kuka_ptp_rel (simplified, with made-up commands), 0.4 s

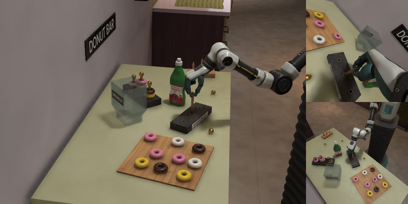R joints 41 -5 81 -9 -83 6, 636 -209 141, 5 -1 -100, 99 -11 5, 3, tips 15 36 124, 23 55 126, 6 53 125, -11 43 56, -22 42 51. Torso joints 451. Base. Camera 1190 1389 935, -20 -87 -45, -98 22 1

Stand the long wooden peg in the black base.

PTP_REL {A1 -0.46, A2 0.13, A3 0.04, A4 0.12, A5 0.41, A6 0.01}
GRIP(0.0)
